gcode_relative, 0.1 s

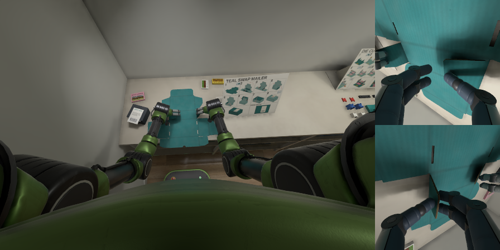R 570 -116 61, 29 53 -80, -18 85 50, 2, tips 0 -13 143, 12 7 145, -12 5 144. L 571 50 49, 28 -56 -78, 19 83 -53, 20, tips 0 19 145, 12 -17 147, -12 -17 147. Base. Camera 92 -4 978, 38 -2 -92, -6 -100 0

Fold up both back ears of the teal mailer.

T1 G91 G1 X-0.6 Y1.5 Z1.6 A1.7 B-0.1 C0.8 S2.4
T2 G91 G1 X0.0 Y0.0 Z0.0 A0.0 B0.0 C0.0 S19.6
